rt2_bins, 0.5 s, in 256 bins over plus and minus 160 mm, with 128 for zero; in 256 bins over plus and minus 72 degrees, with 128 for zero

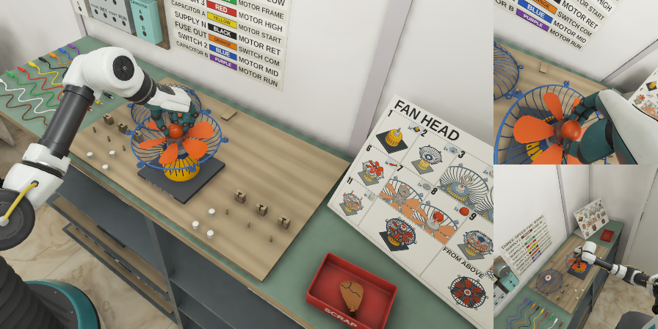R 488 -460 162, 0 1 -100, 83 -55 0, 27, tips 16 26 124, 24 68 125, 6 68 125, -10 42 57, -21 40 53. Base. Camera -34 -890 731, 62 29 -72, 44 -90 1

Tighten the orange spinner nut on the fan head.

0 129 129 128 129 128 36 221 126 115 132 129 133 129 129 134 130 128 129 128 127 129 128 128 128 128
